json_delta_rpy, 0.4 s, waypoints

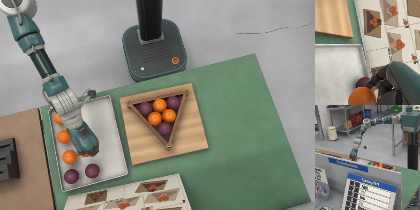R 651 -416 82, 25 -36 -90, 84 55 1, 28, tips 15 17 124, 15 77 125, 7 44 64, -10 41 57, -22 41 52. Base. Camera 813 -193 1100, -24 6 -97, 25 97 0

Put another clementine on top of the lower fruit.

{"arm": {"position": {"x": -8.1, "y": 54.6, "z": 67.5}, "rotation": {"roll": -0.1, "pitch": 0.3, "yaw": 1.8}, "grip": 0.14, "thumb": {"thumb_x": 0.2, "thumb_y": 12.3, "thumb_z": -1.8}, "index": {"index_x": 1.1, "index_y": -11.5, "index_z": -1.8}, "middle": {"middle_x": 0.0, "middle_y": 1.0, "middle_z": -0.5}, "ring": {"ring_x": -0.8, "ring_y": 1.8, "ring_z": -1.3}, "little": {"little_x": 0.4, "little_y": -0.2, "little_z": 0.0}}, "base": {"forward": 0.0, "left": 0.1, "turn_left": 0.0}}
